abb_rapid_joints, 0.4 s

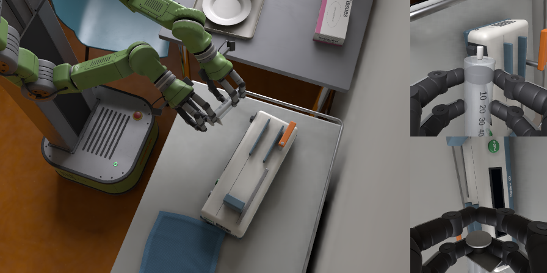R joints -25 -7 11 105 -27 -74 -108, 593 -140 1031, 85 -33 -41, -38 16 -91, 0, tips 18 -8 142, 18 4 140, -18 12 144, -18 -12 144. L joints -23 -8 67 47 157 78 -21, 636 -38 1033, 59 -24 -77, 72 -29 63, 23, tips 18 19 145, 18 -19 146, -18 -20 146, -18 19 146. Torso joints 815. Camera 786 -641 2199, -15 37 -92, 94 34 -2
T_ROB_R: MoveAbsJ [-25.2,-6.6,11.0,104.9,-27.4,-73.8,-108.4], vmax, fine, tool0;
T_ROB_R: g_MoveTo 0.0;
T_ROB_R: Set_thumb [18.4,-7.7,142.0];
T_ROB_R: Set_index [18.4,3.7,140.4];
T_ROB_R: Set_middle [-18.4,12.2,143.7];
T_ROB_R: Set_ring [-18.4,-12.3,143.7];
T_ROB_L: MoveAbsJ [-23.4,-8.1,67.4,46.6,156.9,78.4,-20.6], vmax, fine, tool0;
T_ROB_L: g_MoveTo 22.6;
T_ROB_L: Set_thumb [18.3,19.3,145.5];
T_ROB_L: Set_index [18.4,-19.3,145.7];
T_ROB_L: Set_middle [-18.4,-19.6,145.7];
T_ROB_L: Set_ring [-18.4,18.9,145.5];
Set_torso [814.6];

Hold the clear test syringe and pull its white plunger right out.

T_ROB_R: MoveAbsJ [-23.8,-8.3,11.2,106.5,-26.9,-72.8,-109.9], vmax, fine, tool0;
T_ROB_R: g_MoveTo 5.6;
T_ROB_R: Set_thumb [18.4,-14.7,145.1];
T_ROB_R: Set_index [18.4,13.5,145.4];
T_ROB_R: Set_middle [-18.4,12.0,144.9];
T_ROB_R: Set_ring [-18.4,-12.2,144.8];
T_ROB_L: MoveAbsJ [-23.3,-8.1,67.4,46.6,156.8,78.4,-20.5], vmax, fine, tool0;
T_ROB_L: g_MoveTo 7.9;
T_ROB_L: Set_thumb [18.4,-3.6,135.1];
T_ROB_L: Set_index [18.4,13.7,128.4];
T_ROB_L: Set_middle [-18.4,13.6,128.4];
T_ROB_L: Set_ring [-18.4,-13.6,128.7];
